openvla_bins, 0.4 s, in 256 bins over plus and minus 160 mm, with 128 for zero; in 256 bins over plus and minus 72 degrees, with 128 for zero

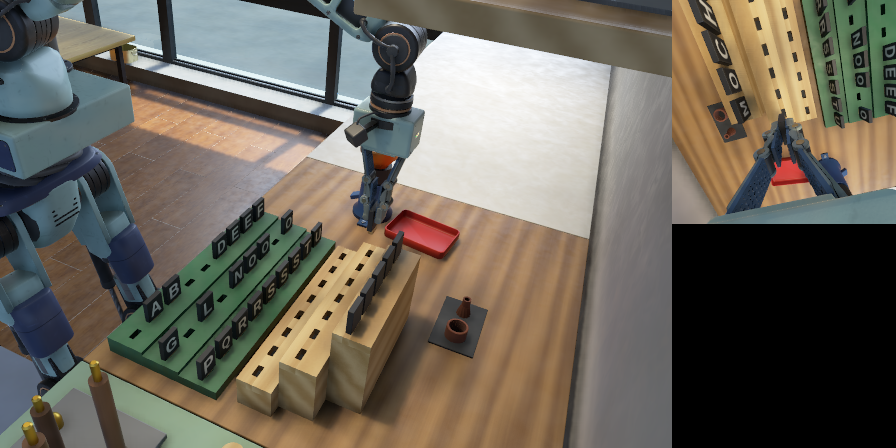R 66 -25 934, -8 81 58, -90 -31 30, 8. Base. Camera 714, 7 -81 -58

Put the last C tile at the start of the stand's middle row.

127 143 139 128 129 129 0 128 128 128
